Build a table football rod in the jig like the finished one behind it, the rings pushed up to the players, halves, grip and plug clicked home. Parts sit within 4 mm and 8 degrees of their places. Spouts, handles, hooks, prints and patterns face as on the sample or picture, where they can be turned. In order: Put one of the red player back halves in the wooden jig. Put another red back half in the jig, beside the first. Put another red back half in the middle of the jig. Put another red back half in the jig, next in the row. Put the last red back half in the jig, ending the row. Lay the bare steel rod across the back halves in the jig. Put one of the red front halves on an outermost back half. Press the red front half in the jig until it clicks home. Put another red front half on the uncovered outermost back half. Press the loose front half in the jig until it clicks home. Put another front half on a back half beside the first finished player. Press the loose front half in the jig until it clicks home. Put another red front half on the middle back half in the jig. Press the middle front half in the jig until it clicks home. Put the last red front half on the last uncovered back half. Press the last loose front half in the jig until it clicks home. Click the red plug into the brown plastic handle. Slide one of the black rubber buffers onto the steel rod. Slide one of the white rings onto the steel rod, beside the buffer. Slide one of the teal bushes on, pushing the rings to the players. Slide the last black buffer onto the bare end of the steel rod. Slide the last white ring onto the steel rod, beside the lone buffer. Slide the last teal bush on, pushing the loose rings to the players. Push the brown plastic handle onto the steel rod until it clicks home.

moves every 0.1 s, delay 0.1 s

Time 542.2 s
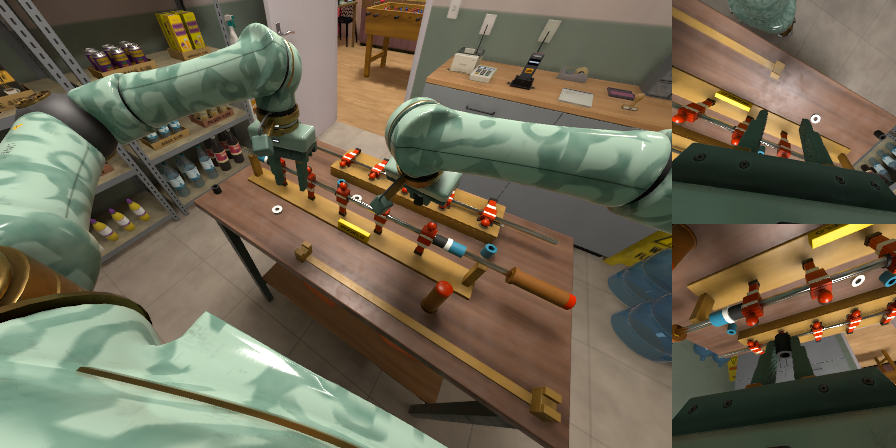C551 R545583335535585540425500566020e587532274 L475581343501600499406501534045e407540324 E525550

B501495572
B500495568
B500496562
B501496555
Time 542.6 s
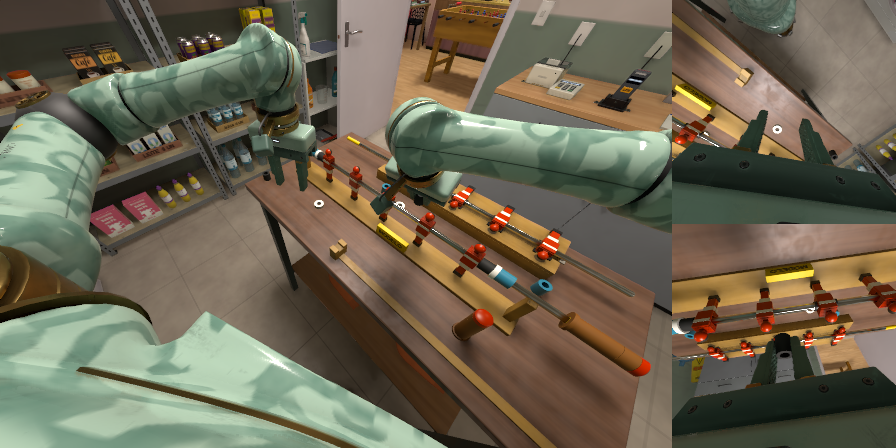C551 R545583335535585540425500566020e587532274 L475581343501600499406501534045e407540324 E525550

B501496548
B500497541
B500498534
B500498526
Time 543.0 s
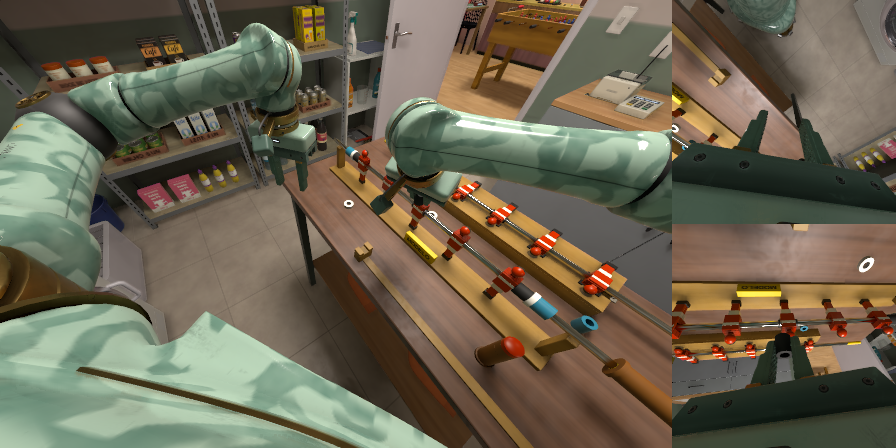C551 R545583335535585540425500566020e587532274 L475581343501600499406501534045e407540324 E525550

B500498517
B500499509
hold
hold
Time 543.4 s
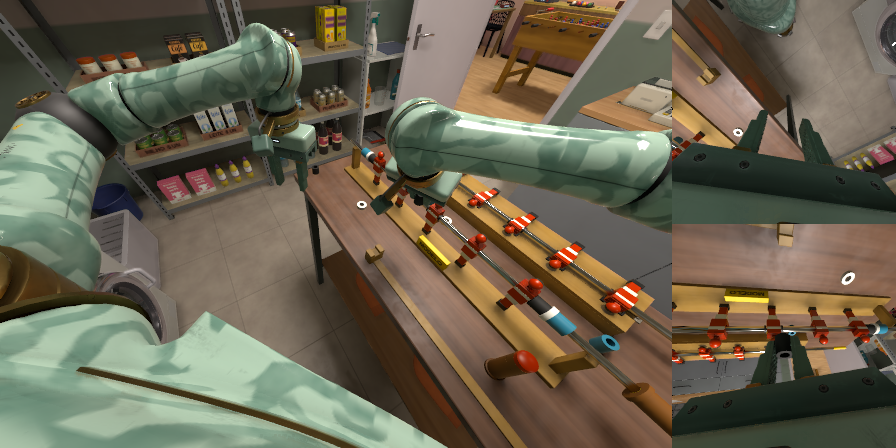C551 R545583335535585540425500566020e587532274 L475581343501600499406501534045e407540324 E525550

hold
E490500
E467500
E441500
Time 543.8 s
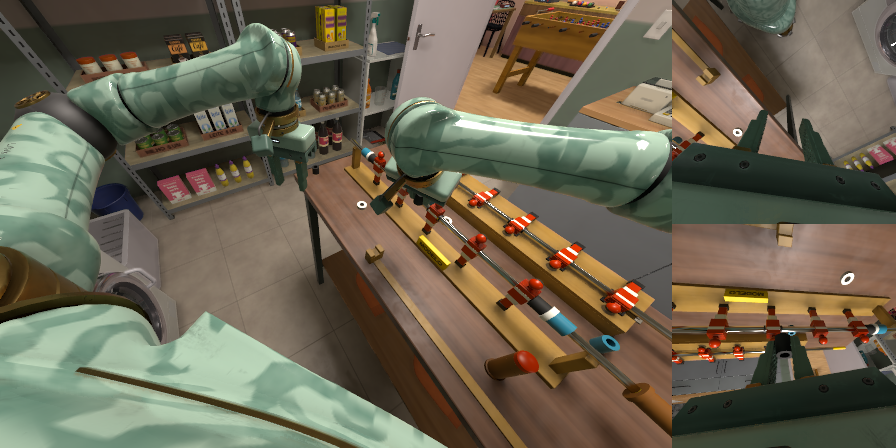C551 R545583335535585540425500566020e587532274 L475581343501600499406501534045e407540324 E525550

E429500
E440500
hold
hold
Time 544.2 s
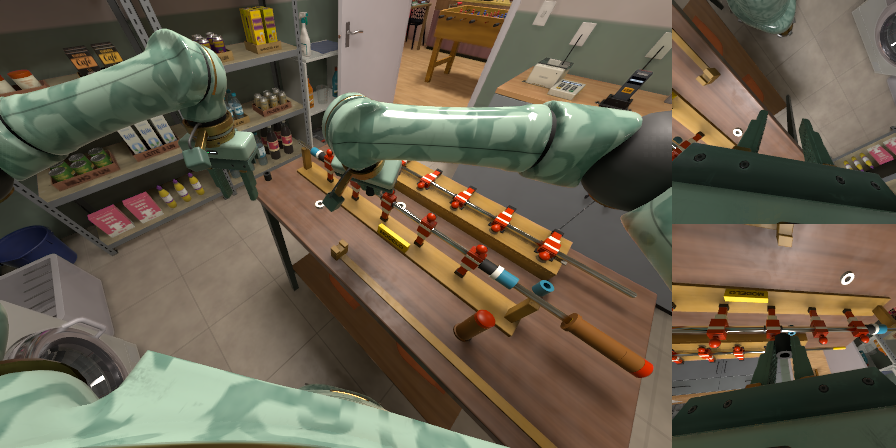C551 R516583343523585548410500544020e572532295 L447581333501600499400501509045e386540297 E510550

hold
hold
hold
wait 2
Re499510501
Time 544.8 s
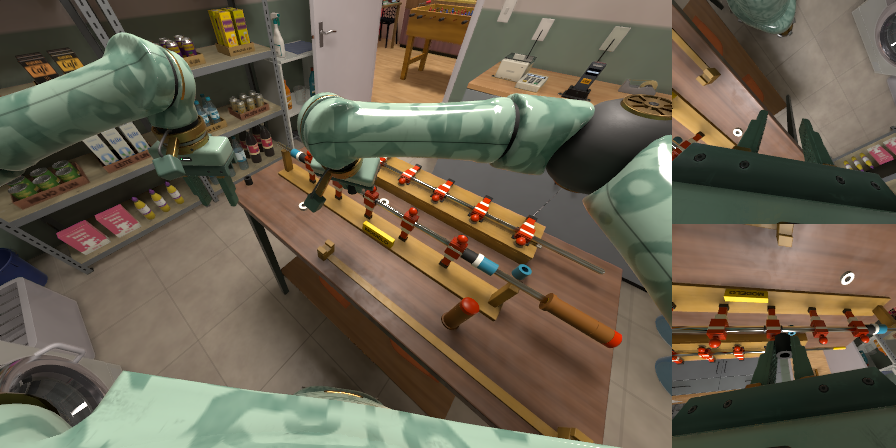C551 R510583344521585549408500539020e568532299 L441581330501600499400501503045e382540290 E507550

Re500525501
Re499537500
R500499500e497541498
Re493540497
